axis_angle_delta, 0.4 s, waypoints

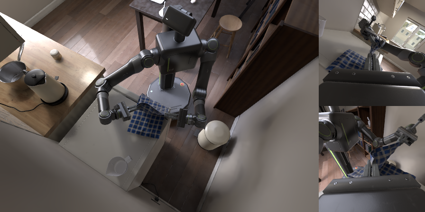R 407 -366 148, -21 94 -25, 97 23 4, 2. L 506 -211 154, -45 -89 -5, -82 39 42, 3. Camera 836 -354 1103, -38 11 -92, 25 97 1

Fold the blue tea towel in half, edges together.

right position: 2.1 -1.7 -1.9; rotation: 0.29 0.66 -0.69 15.3; gripper: 0.0
left position: 2.0 -1.4 -1.8; rotation: 0.66 0.59 0.46 8.6; gripper: 0.0
